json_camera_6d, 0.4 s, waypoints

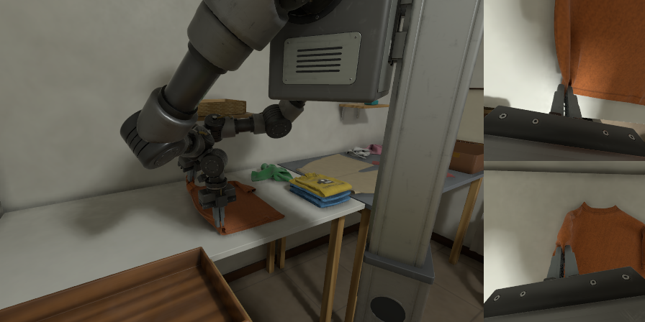R -205 67 1017, -23 74 64, 74 -30 61, 4. L -74 201 822, 4 95 31, 89 -18 42, 4. Base. Camera 1234, 0 -96 -29
{"right": {"position": [-0.205, 0.067, 1.017], "rotation": [-0.638, -0.606, 0.474, 0.735, -0.298, 0.609], "gripper": 0.004}, "left": {"position": [-0.074, 0.201, 0.822], "rotation": [-0.456, -0.262, 0.851, 0.889, -0.177, 0.422], "gripper": 0.004}, "base": [0.000, 0.000, 0.000]}

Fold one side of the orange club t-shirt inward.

{"right": {"position": [-0.187, 0.045, 1.028], "rotation": [-0.713, -0.600, 0.362, 0.655, -0.385, 0.650], "gripper": 0.006}, "left": {"position": [-0.063, 0.198, 0.827], "rotation": [-0.456, -0.266, 0.849, 0.888, -0.199, 0.414], "gripper": 0.006}, "base": [0.000, 0.000, 0.000]}
